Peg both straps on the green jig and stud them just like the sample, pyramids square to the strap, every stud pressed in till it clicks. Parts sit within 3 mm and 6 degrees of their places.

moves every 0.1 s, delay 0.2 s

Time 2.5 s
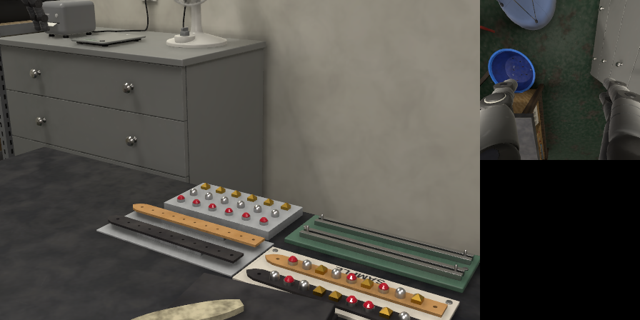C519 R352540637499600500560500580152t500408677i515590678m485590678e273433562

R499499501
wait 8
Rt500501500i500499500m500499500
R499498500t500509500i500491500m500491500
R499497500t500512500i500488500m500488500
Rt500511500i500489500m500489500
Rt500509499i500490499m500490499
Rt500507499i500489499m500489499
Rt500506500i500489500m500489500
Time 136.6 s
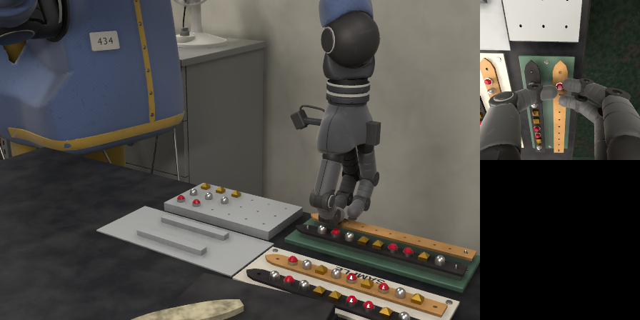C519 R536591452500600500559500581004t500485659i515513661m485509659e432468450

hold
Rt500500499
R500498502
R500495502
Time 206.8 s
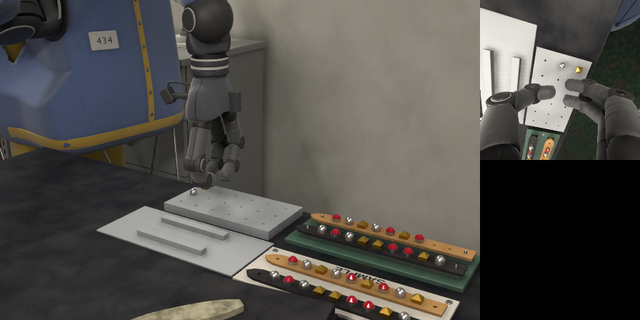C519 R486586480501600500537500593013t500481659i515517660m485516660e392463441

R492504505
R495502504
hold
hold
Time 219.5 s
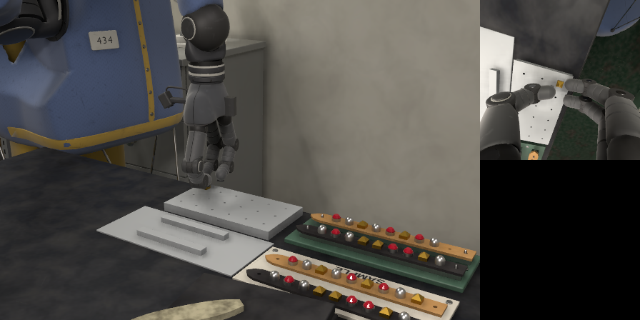C519 R485591490500600501535499594013t500481659i515517660m485517660e396466441

R500500501
hold
Rt500504499i500496500m500496500
Ri500495500
Rt500504499m500495500
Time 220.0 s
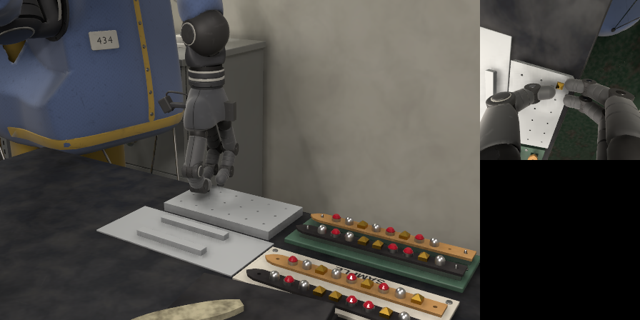C519 R485592490500600501535499594013t500481659i515517660m485517660e397467440

Rt500504500i500495500m500495500
Ri500495500m500495500
Rt500499500i500500499m500495500
Rt500501499i500498499m500501500
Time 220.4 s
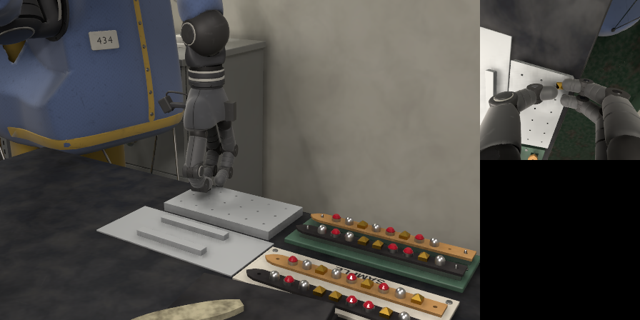C519 R485592490500600501535499594004t500485659i515513660m485511660e397467440

Rt500502498i500498498m500501499
hold
Rt500503499i500497499m500499500
Rm500499500
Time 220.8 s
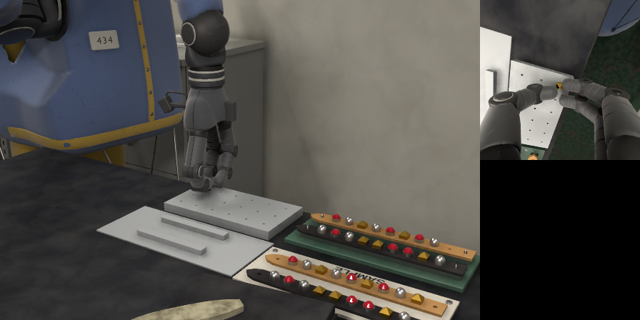C519 R485592490500600501535499594003t500485659i515512660m485510659e397467440

hold
hold
R500495501
R500491501
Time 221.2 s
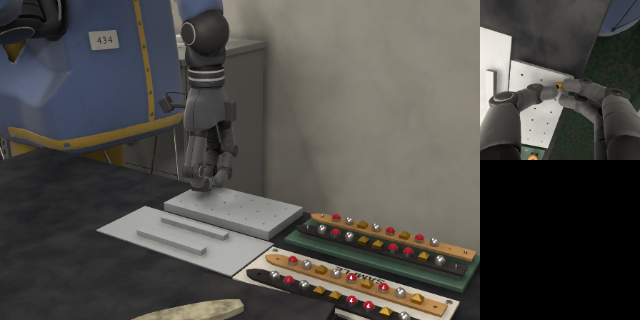C519 R485592490500600501535499594003t500485659i515512660m485509659e397467440

R501487501e496492503
R504484499
R510485494
R517488489500502501500
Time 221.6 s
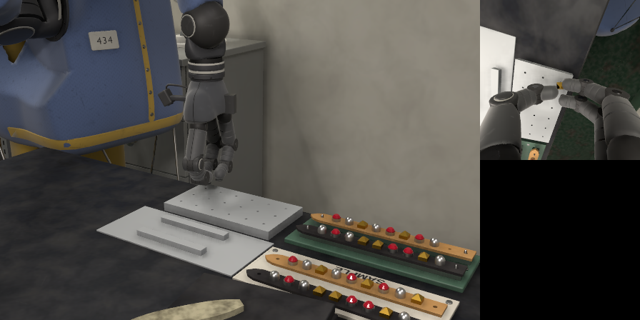C519 R485588490500600500535499594003t500486659i515513661m485509659e396465441

R528493482500503501500
R538497476499503500500e522502503
R540499473499503500500e525502504
R541499473499504500500e527503505
